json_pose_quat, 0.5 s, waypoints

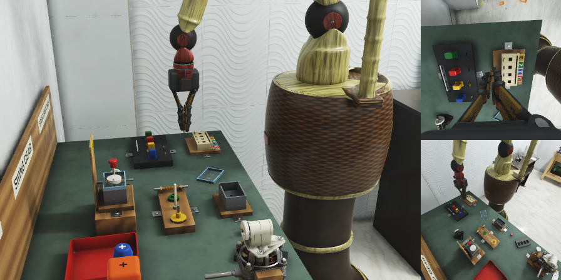R 465 -37 83, 1 0 -100, -100 -7 -1, 0. Camera 558 1353 605, -12 -92 -38, -99 13 0
{"arm": {"position": [0.465, -0.037, 0.083], "rotation": [0.005, -0.731, 0.682, -0.004], "gripper": 0.000}}

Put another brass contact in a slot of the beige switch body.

{"arm": {"position": [0.427, -0.042, 0.071], "rotation": [0.002, -0.731, 0.683, -0.002]}}
